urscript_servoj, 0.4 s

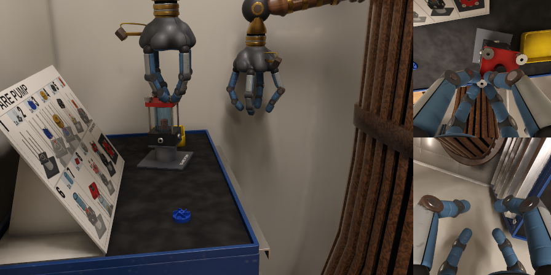R joints -3 -42 13 121 9 -79 18, 203 -332 104, 0 0 -100, 89 -45 0, 66, tips 0 -43 179, 42 0 179, 0 42 179, -42 0 179. L joints 4 65 -116 91 62 -67 -135, 462 -144 191, 0 0 -100, 60 -80 0, 16, tips 0 18 180, 17 0 180, 0 -18 180, -18 -1 181. Torso joints 845. Base. Camera 490 804 382, -11 -94 -31, -99 13 -2
servoj([-0.0461, -0.7401, 0.2291, 2.1041, 0.1556, -1.3793, 0.3137]) # right
rq_move(169) # right
set_thumb([0.000, -0.043, 0.179]) # right
set_index([0.042, 0.000, 0.179]) # right
set_middle([0.000, 0.042, 0.179]) # right
set_ring([-0.042, 0.000, 0.179]) # right
servoj([0.0682, 1.1290, -2.0273, 1.5803, 1.0815, -1.1624, -2.3521]) # left
rq_move(234) # left
set_thumb([0.000, 0.018, 0.180]) # left
set_index([0.017, 0.000, 0.180]) # left
set_middle([0.000, -0.018, 0.180]) # left
set_ring([-0.018, -0.001, 0.181]) # left
set_torso([0.845])
set_base([0.000, 0.000, 0.0000])

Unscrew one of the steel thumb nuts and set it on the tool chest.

set_index([0.043, 0.000, 0.179]) # right
set_middle([0.000, 0.043, 0.179]) # right
set_ring([-0.043, 0.000, 0.179]) # right
servoj([0.0937, 1.0772, -1.9801, 1.5783, 1.0377, -1.2130, -2.0457]) # left
rq_move(255) # left
set_thumb([0.000, 0.006, 0.174]) # left
set_index([0.002, 0.000, 0.170]) # left
set_middle([0.000, -0.002, 0.170]) # left
set_ring([-0.001, 0.000, 0.170]) # left
set_base([0.000, 0.000, -0.0003])
